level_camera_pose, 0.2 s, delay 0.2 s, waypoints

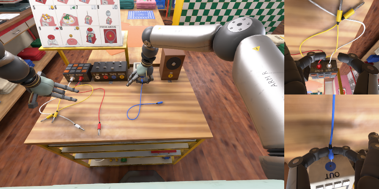R -2 507 519, -17 98 4, -98 -17 -9, 4, tips 0 -14 128, 23 87 141, 0 8 131, -23 77 146. L -427 438 359, -14 94 30, -99 -12 -6, 24, tips 0 22 129, 23 -101 131, 0 -20 131, -23 -102 129. Base. Camera 542, 0 77 64, 100 0 0
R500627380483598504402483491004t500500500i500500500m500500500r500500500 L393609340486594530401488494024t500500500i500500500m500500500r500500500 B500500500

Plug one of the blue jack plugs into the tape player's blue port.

R500627385483598504402483491000t500509494i500495502m500486491r500501500 L393610340487594530401488495025i500499499
